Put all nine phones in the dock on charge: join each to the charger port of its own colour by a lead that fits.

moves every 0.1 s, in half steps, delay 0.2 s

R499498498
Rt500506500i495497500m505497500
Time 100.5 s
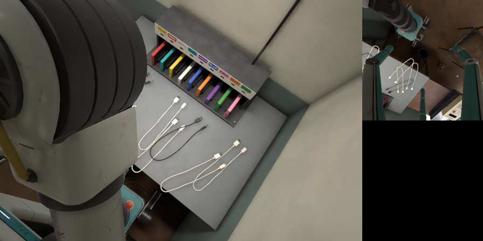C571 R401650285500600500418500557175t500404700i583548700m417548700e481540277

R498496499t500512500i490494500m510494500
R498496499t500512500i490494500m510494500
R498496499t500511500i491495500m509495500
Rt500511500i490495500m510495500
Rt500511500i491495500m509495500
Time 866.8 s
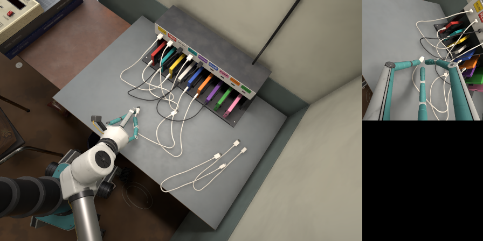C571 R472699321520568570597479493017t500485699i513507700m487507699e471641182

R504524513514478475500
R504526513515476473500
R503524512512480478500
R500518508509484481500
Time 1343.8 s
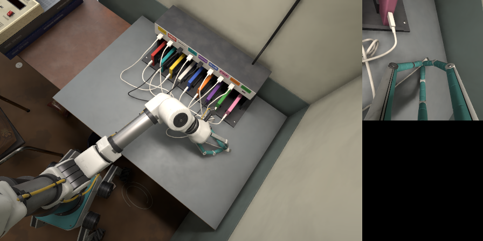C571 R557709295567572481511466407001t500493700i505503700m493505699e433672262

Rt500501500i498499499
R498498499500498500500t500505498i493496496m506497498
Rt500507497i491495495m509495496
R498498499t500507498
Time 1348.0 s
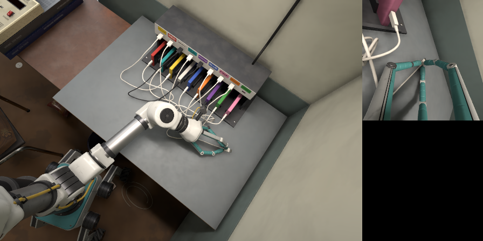C571 R558708295581554475500458409003t500492698i506504698m492504698e429673257

R498502499
hold
hold
hold
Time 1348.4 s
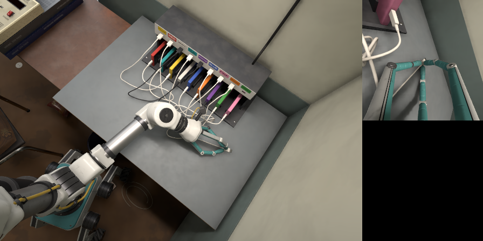C571 R558709295581553474499457410007t500490699i509505699m492506699e429673257

Rm498500500
Rt500498501
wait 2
Rt500504500i496498500m503497500
hold
Rt500504500m503497500
Rt500499500i496498500m499500500
Ri496498500
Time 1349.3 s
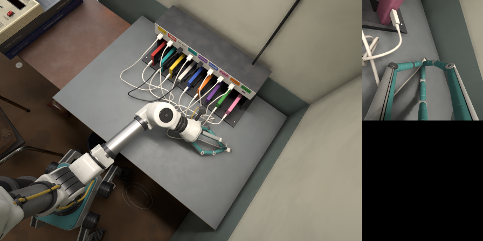C571 R558709295581553474499457410002t500493700i506504699m493505700e429673257

Ri496497500
Ri495497500
hold
Rt500502499i495497498m503497499
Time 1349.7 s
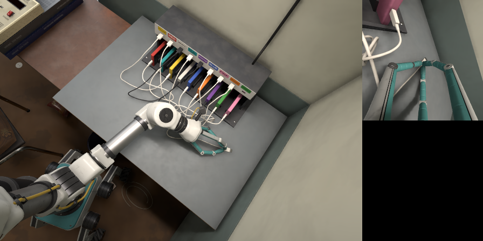C571 R558709295581553474499457410001t500492699i504502700m493505699e429673257

Rt500507498i491495495m508494497
R498500499
Rt500507498i490494495m509494497
R498500499m508495497
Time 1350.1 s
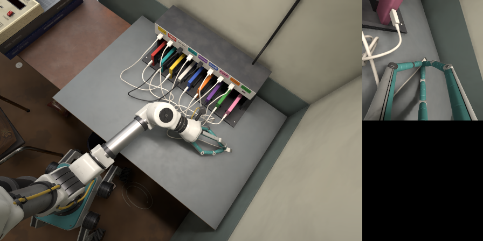C571 R558709295581553474499457410000t500493699i503502700m494505699e429673257

Rt500507497i489494495m509494496
Rt500508497i488493495m510493496
Rt500509497i487492494m511492495
Rt500506498i490494496m507494497
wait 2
Rt500507498i489494495m509494496
Rt500508497i488493494m510493495
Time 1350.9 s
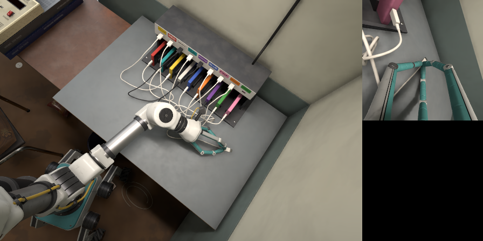C571 R558709295581553474499457410000t500493699i503502700m494505699e429673257

Rt500509497i487492494m511492495
Rt500506498i490494496m507494497
hold
hold
Rt500507497i489494495m508494496
Rt500508497i488493494m510493495
Rt500509497i486492494m511492495
Rt500506498i490494496m507494497
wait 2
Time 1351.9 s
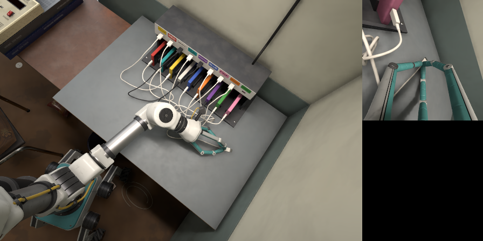C571 R558709295581553474499457410000t500494699i503502700m494505699e429673257

Rt500507498i489493495m509494496
Rt500508497i487493494m510493495
Rt500509497i486492494m511492495
Ri487492494m510493496
Rt500506498i490494496m507494497
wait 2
Rt500507498i489494495m508494497
Rt500508497i488493494m510493496
R498496499t500509497i486492494m511492495
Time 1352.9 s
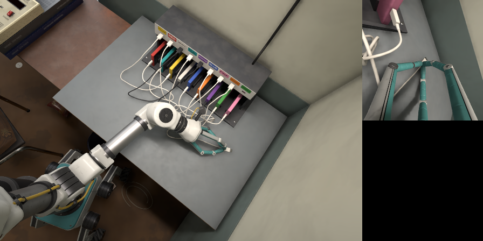C571 R558709295581553474499457410000t500494699i503502700m494505699e429673257

Rt500507497i488493495m509493496
R498494499t500506498i490494496m507494497
R499492498
R499490498
R498490501e510500497
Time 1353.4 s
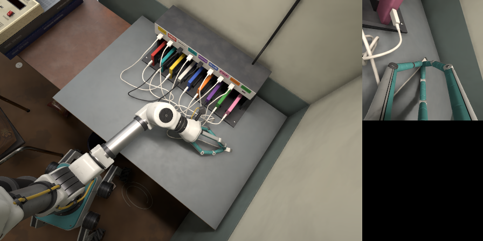C571 R558709295581553474499457410000t500493699i503502700m494504699e429673257

R498492501m508495497
hold
Rt500507497i488493494m509495496
Rt500509496i486492493m511494495
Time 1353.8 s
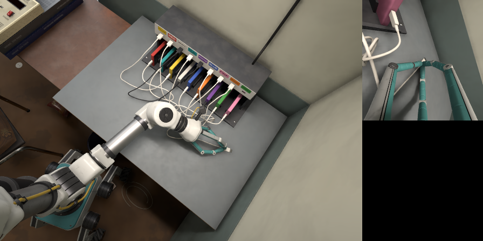C571 R558708295581553474499457410000t500494699i503502700m494503699e429673256

R498496499t500511496i484491492m513493494
Rt500512495i482490491m515492493
Rt500513496i481489491m516491493
R498496499t500514495i480488490m517490492
Rt500510496i484491492m513493494
R498496499501500504500t500505497i490495494m508495496
R498494499502500508500t500497499i501501498m499500499
R500492500503500510500t500492501i508506500m493504501
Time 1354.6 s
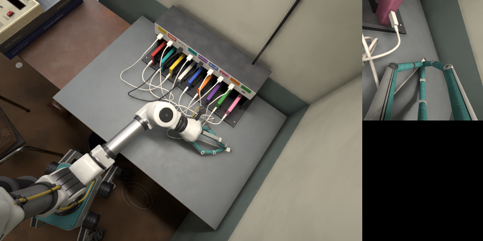C571 R558708295581553474499457410000t500494698i503502700m495503698e429673256

R500490500503500512500t500492502i509506501
Ri507504501
Rt500499500
hold
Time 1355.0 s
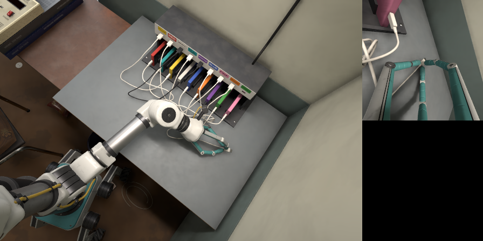C571 R558708295578558475501459409015t500486700i512507700m488506699e430673258

R498496499
Ri499499500
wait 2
R499498498502500501500
R503498497503500503500t500501500i498499500m502499500
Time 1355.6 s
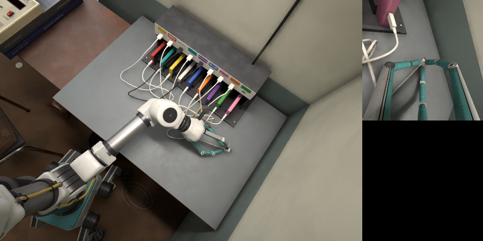C571 R558707295577559475502459409014t500486699i511507700m488507699e430673259

R503500497t500502500i496498499m503499499
R503500497t500505498i492495497m508496497
R499502498t500499500i500499500m500501500
Rt500502499i497498499m503498499
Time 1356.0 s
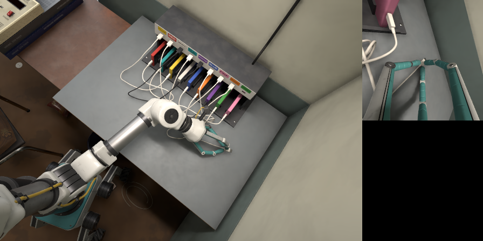C571 R558708295576560476502460408006t500489698i507504698m492505698e430673259

R498500499t500498502i504502502m497501502
R498500499t500500501i499500500m501499500
Rt500503499i494497498m505497499
R498500499t500503501i497498501m502499501
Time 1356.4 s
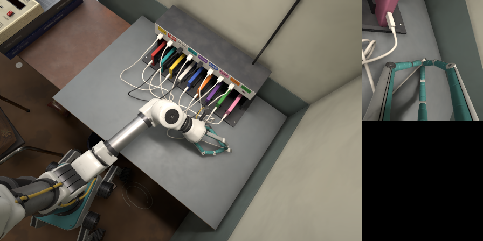C571 R558708295576560476502460408007t500488699i508504699m492505699e430673259

Rt500503500i498499501m502499501
Rt500498501i498499501m503499501
Rt500501499i498499499m501499499
Rt500505499i494497498m505497498
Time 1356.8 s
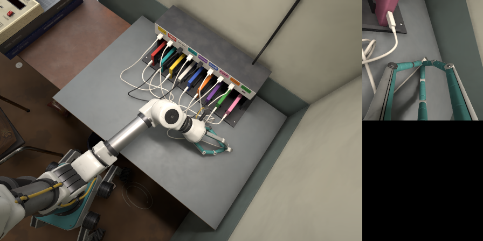C571 R558709295576560476502460408001t500491699i505502700m494504700e430673259

hold
Ri494497498m505497498
Rt500504499m506497498
Rt500505498i494497497
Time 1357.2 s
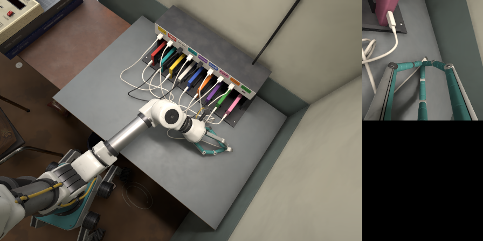C571 R558709295576560476502460408000t500492699i504502700m494503699e430673259

hold
R499498498m506496497
hold
Rt500503499i495497498m505497498
hold
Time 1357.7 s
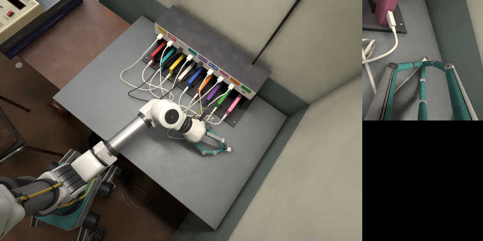C571 R558709295576560476502460408000t500493699i504502699m494504699e430673259

hold
Rt500498500i496498500m503498500
hold
Rt500499501m499500500
Rt500501500i496498498m503498499
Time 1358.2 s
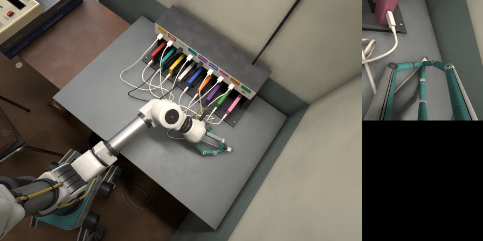C571 R558709295576560476502460408000t500492699i504502700m494503700e431673259

Rt500506498i491495496m509495496
Ri490495496m510495496
Rt500503499i493496497m507496497
Rt500504499i492496497m508495497
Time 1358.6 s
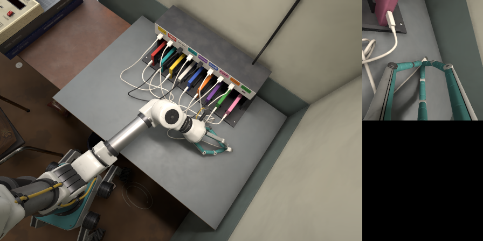C571 R558709295576560476502460408000t500492699i504502700m494503700e431673259

R498496501i491495496m509495496
Rt500505498
R498494501
R498492499i490495496
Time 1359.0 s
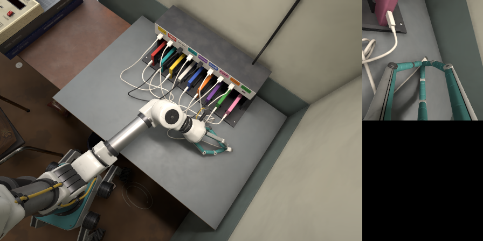C571 R558709295576560476502460408000t500492699i503501700m494503699e431673259

R498490499m510495497
Rt500504499i492496496m508496497
Rt500502499i493497497m506498498
hold
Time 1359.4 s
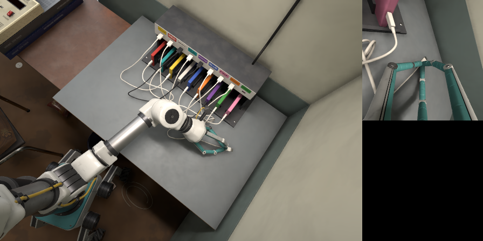C571 R558708295576560476502460408000t500493698i503501700m495502699e431673259

Rt500503499
Rt500505499i491496496m508497497
Ri490495496m509496497
Rt500506498i489495495m510495496
Rt500507498i488494495m511495496
Rt500506498i489495496m510495496
Rt500502500i493497498m506498498
Rt500502499i494497497m505498498
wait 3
R498494499
R499492498t500501499i496498498m504499498
R499490498t500497500i502502499m498502499
R499490498t500494501i508505500m493504500
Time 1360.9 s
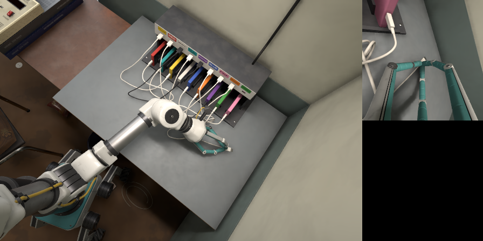C571 R558708295576560476502460408000t500492699i504501699m494502699e430673259

Rt500494501i509506500m493505500
hold
hold
hold
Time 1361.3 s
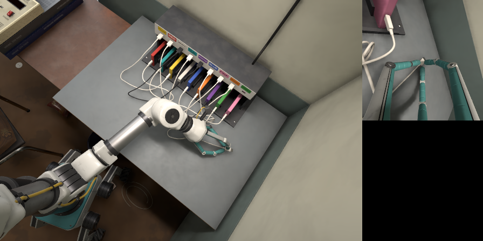C571 R559707294576560476502460408016t500486699i513507699m488507699e431673259

Ri499500500
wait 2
R503488495505498503500t500502500i499499500m501499500
R508478491514496506500t500506498i494496498m507496498
R514478485524494510500t500501500i499499500m501500500
R518486482529492512500i501501501m499501501
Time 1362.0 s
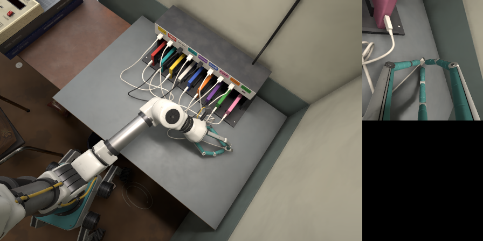C571 R559706294576562478504463407012t500488699i511506699m489506699e431673259

R516500485528492510500
R510508491523492508500
R503514495514496506500
R499512498
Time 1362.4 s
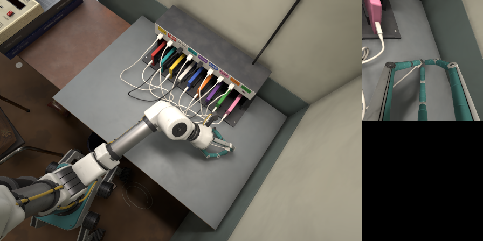C571 R562706293572568491509477403014t500487699i512507700m488507700e431673257

hold
R498504499
hold
hold
